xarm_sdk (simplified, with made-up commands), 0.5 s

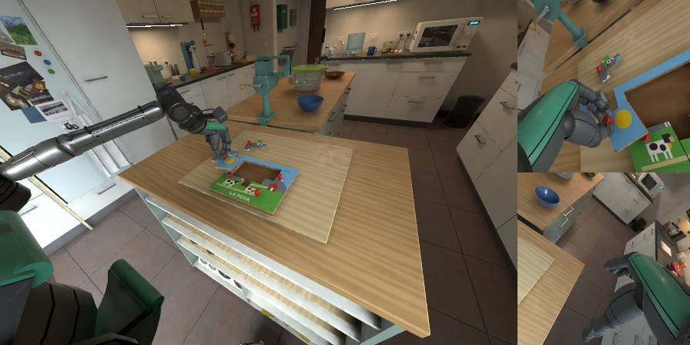R 564 -78 460, 0 0 -100, 100 0 0, 96, tips 15 -12 123, 21 106 124, 4 106 125, -13 107 122, -28 104 102. L 495 413 85, 0 1 -100, -99 -17 0, 6, tips 15 -36 124, 24 -57 125, 7 -56 125, -10 -42 56, -22 -42 51. Base. Head 31 30. Camera 155 46 381, 64 44 -62, 50 -86 -9
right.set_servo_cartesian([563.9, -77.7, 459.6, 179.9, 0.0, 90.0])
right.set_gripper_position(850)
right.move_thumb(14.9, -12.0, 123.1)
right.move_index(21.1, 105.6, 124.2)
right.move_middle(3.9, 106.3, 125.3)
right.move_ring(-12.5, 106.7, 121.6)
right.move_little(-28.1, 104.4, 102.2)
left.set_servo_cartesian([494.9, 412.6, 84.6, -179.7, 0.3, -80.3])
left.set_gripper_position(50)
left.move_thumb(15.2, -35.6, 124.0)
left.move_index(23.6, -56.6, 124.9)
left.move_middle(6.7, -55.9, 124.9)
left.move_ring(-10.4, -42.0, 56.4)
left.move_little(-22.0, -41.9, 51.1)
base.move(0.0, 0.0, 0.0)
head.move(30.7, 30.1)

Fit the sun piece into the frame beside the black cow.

right.set_servo_cartesian([564.3, -77.8, 459.5, 179.9, 0.0, 90.0])
left.set_servo_cartesian([514.8, 381.7, 82.0, -180.0, -0.5, -26.5])
left.set_gripper_position(0)
left.move_thumb(15.6, -43.5, 121.6)
left.move_index(22.5, -51.7, 123.2)
left.move_middle(6.4, -52.0, 123.1)
left.move_ring(-10.6, -42.1, 56.5)
left.move_little(-21.6, -41.9, 51.0)
base.move(0.1, 0.0, 0.0)
